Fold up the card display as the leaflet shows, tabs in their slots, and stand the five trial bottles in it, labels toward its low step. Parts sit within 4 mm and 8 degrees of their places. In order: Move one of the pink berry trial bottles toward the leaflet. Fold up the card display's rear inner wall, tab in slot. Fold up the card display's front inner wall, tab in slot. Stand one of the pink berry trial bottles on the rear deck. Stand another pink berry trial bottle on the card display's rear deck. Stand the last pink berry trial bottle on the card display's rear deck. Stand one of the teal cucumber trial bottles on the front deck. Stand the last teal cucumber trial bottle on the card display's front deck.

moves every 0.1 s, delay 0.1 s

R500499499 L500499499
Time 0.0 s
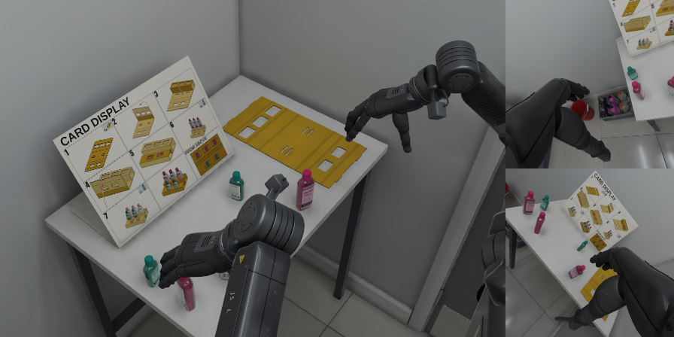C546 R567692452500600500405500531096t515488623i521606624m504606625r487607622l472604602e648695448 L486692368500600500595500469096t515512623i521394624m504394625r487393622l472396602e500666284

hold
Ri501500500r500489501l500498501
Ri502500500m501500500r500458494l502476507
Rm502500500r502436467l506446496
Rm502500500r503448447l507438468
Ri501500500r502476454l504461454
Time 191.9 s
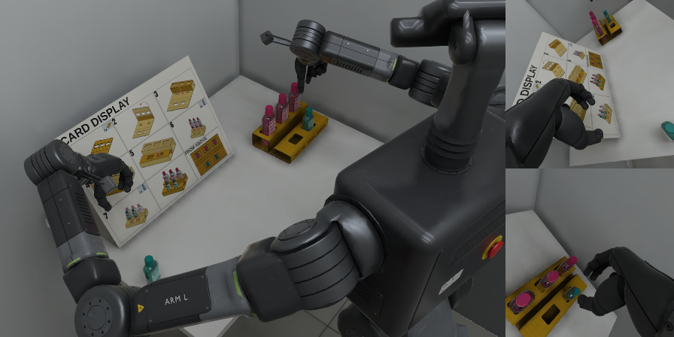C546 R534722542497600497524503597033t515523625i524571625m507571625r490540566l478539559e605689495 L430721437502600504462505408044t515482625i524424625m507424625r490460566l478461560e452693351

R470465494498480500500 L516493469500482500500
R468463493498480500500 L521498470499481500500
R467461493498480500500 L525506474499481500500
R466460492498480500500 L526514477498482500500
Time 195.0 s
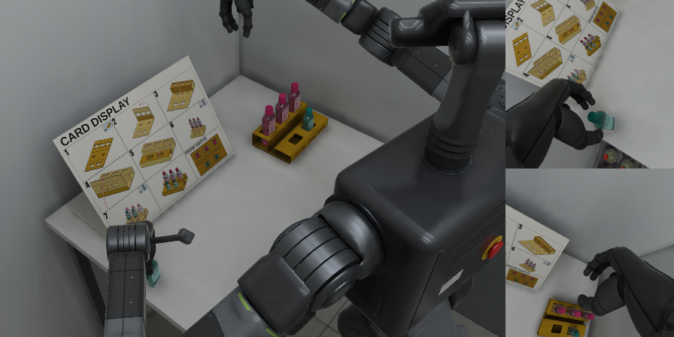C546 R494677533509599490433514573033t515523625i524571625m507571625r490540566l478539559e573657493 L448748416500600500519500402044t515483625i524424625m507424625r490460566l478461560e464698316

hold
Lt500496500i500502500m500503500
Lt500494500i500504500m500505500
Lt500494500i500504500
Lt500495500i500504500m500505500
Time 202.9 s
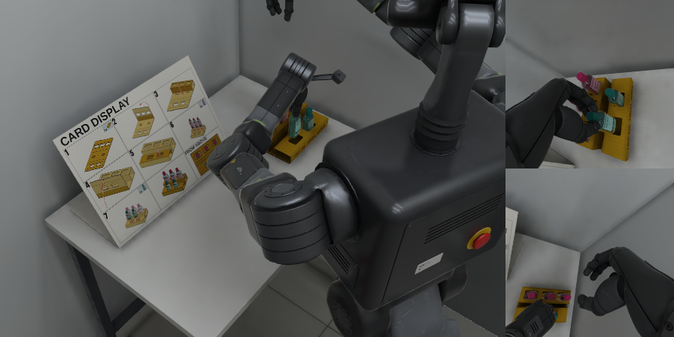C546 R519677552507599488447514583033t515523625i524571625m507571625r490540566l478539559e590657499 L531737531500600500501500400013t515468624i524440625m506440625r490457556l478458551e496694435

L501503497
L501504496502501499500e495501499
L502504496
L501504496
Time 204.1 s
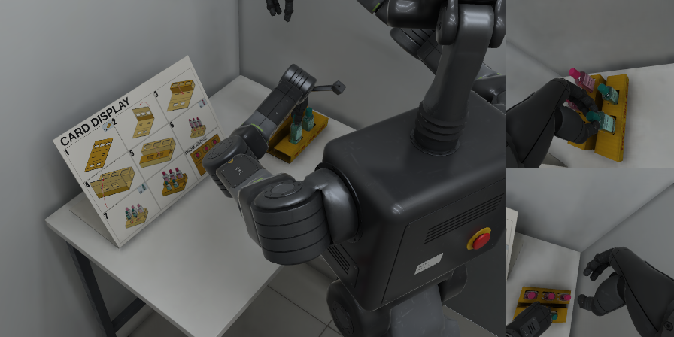C546 R519678552507599488447514583033t515523625i524571625m507571625r490540566l478539559e590657499 L532743530501600502500502400013t515467624i524440625m506440625r490457556l478458551e494695434

hold
L500499498
L500503498
L499508498e500498501
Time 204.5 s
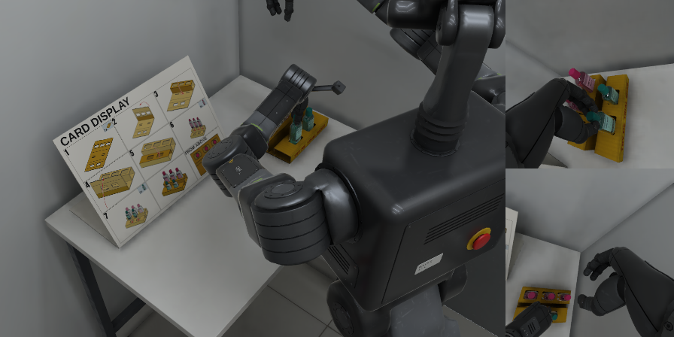C546 R519677552507599488447514583033t515523625i524571625m507571625r490540566l478539559e590657499 L532743530501600502500502400013t515468624i524441626m506440625r490457556l478458551e494695434

L499509499e499496501
L498507499e499495502
L499505499e500497502
L499503499t500492498i499503499m500505498e499496502
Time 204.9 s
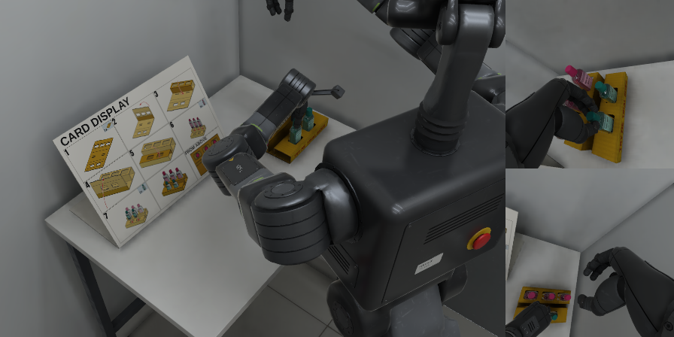C546 R519677552507599488446514583033t515523625i524571625m507571625r490540566l478539559e590657499 L532747530501600502500502400013t515468624i524441626m506440625r490457556l478458551e493694435

L500501499t500497499i500501499m500502499
Lt500501500i500499500m500499500
L500500498t500501500i500498500m500498500
Lt500502500i500498500m500498500
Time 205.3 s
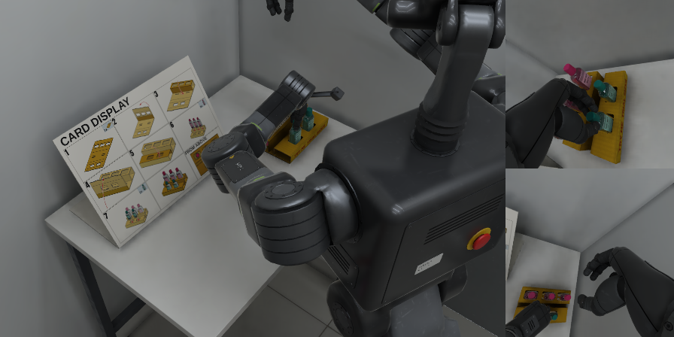C546 R519677552507599488447514583033t515523625i524571625m507571625r490540566l478539559e590657499 L532748530501600502500502400015t515469624i524440625m506439625r490457556l478458551e493693435

Lt500502500i500497500m500497500
Lt500506500i500493500m500494500r500501501l500501501
Lt500508500i500491500m500492500r500501502
Lr500502506l501502505
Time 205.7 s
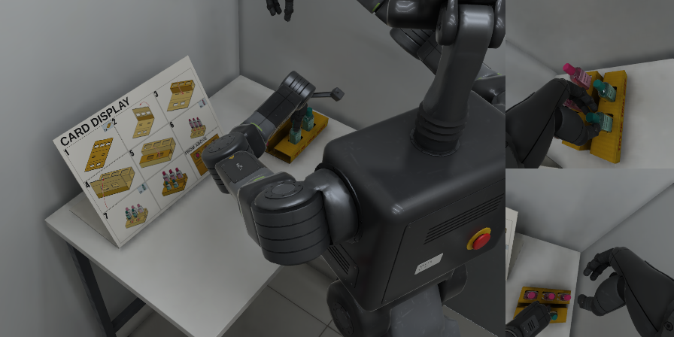C546 R519677552507599488447514583033t515523625i524571625m507571625r490540566l478539559e590657499 L532748530501600502500502400024t515473624i524435625m506435625r490457556l478459551e493693435

Lt500503500r500501504l501501504
Lr500501507l501502504
Lr500501505l500501504
Lr500502503l500500504
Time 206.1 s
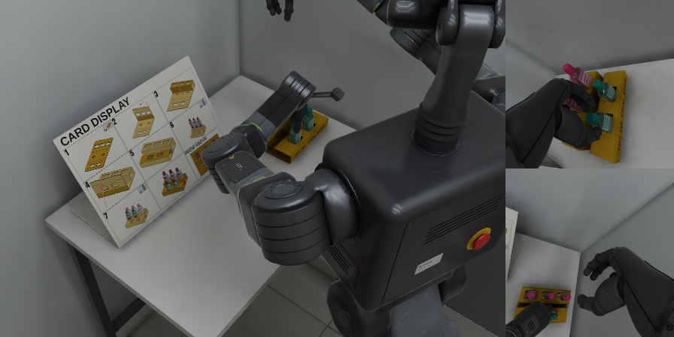C546 R519677552507599488446514583033t515523625i524571625m507571625r490540566l478539559e590657499 L532748530501600502500502400034t514478624i524429625m506430625r490459563l479461556e493693435

Lr500500502
hold
hold
L499489499t501501500i500499500m500498500e496491503
L499477498t501503500i500497500m500496500e490481506
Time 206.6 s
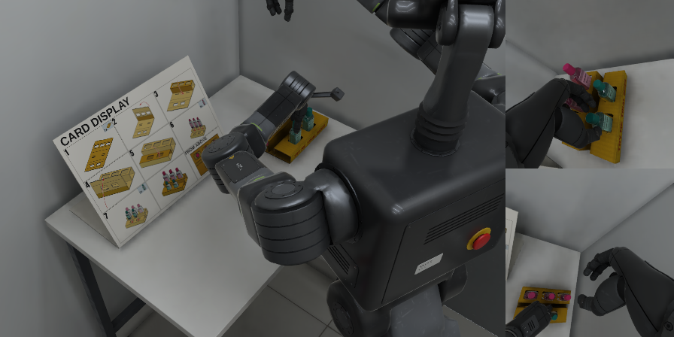C546 R519677552507599488447514583033t515523625i524571625m507571625r490540566l478539559e590657499 L532748530501600502500502400034t514478624i524429625m506430625r490460566l479461560e493693435

L499463498t500505500i500494500m500494500e484468509
L498455495t500502500i500497500m500497500e481465508
L495450487t500506500i500494500m500495500e476469502
L491450477i500496500e470477493
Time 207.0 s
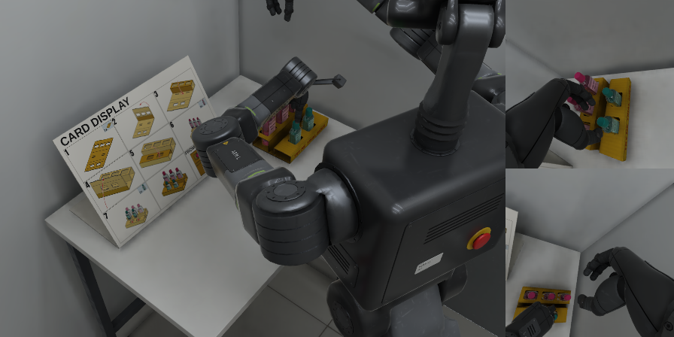C546 R519678552507599488447514583033t515523625i524571625m507571625r490540566l478539559e590657499 L532736529501600502500502400042t515481624i524425625m506425625r490459566l479461560e487683438

L486456465t500504500e464483486
L482464456
L479475451
L479482452
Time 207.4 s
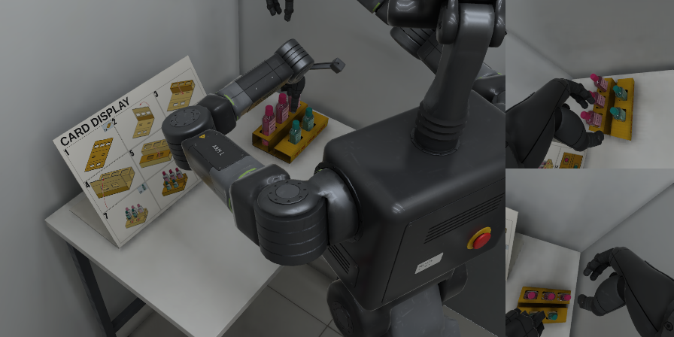C546 R519677552507599488446514583033t515523625i524571625m507571625r490540566l478539559e590657499 L527718517501600503500503400050t515485624i524421625m506421625r490459566l479461560e473675432

L486491467
L495496486
hold
hold
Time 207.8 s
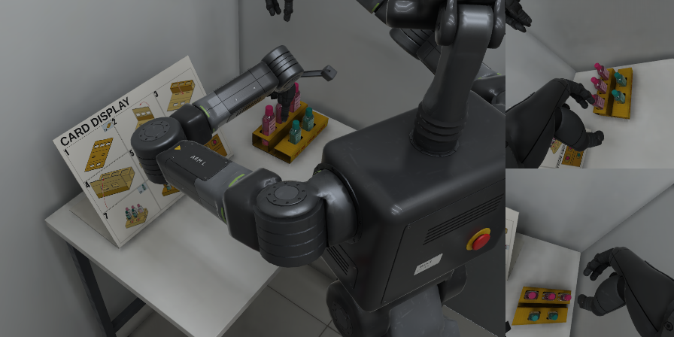C546 R519677552507599488447514583033t515523625i524571625m507571625r490540566l478539559e590657499 L521714504501600503500503400050t515486624i524421625m506421625r490459566l479461560e463675425

hold
hold
hold
hold
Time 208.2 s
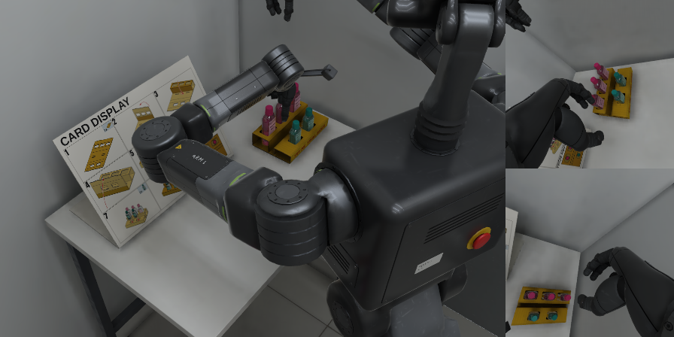C546 R519677552507599488446514583033t515523625i524571625m507571625r490540566l478539559e590657499 L521714504501600502500502400050t515486624i524421625m506421625r490459566l479461560e463675425

hold
hold
hold
hold
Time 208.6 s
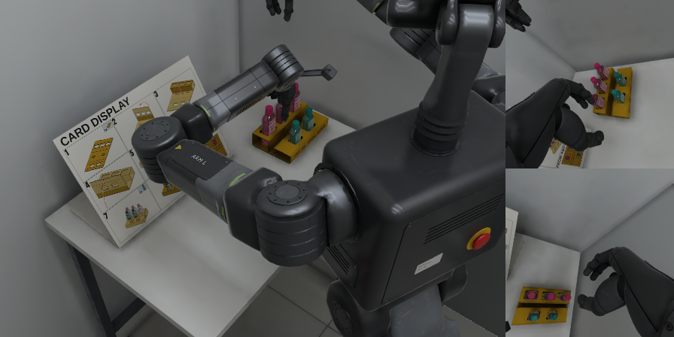C546 R519677552507599488447514583033t515523625i524571625m507571625r490540566l478539559e590657499 L521714504501600502500502400050t515486624i524421625m506421625r490459566l479461560e463675425

hold
hold
hold
hold
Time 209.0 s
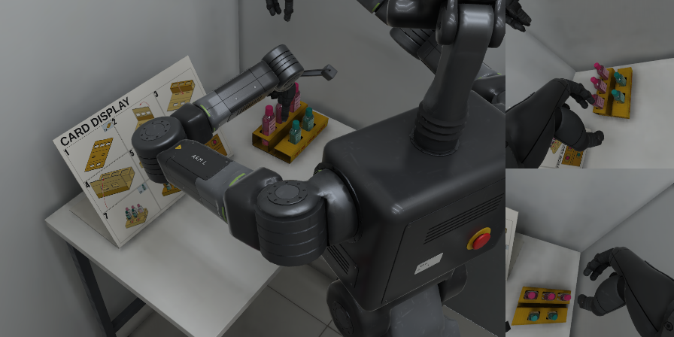C546 R519677552507599488447514583033t515523625i524571625m507571625r490540566l478539559e590657499 L521714504501600502500502400050t515486624i524421625m506421625r490459566l479461560e463675425

done
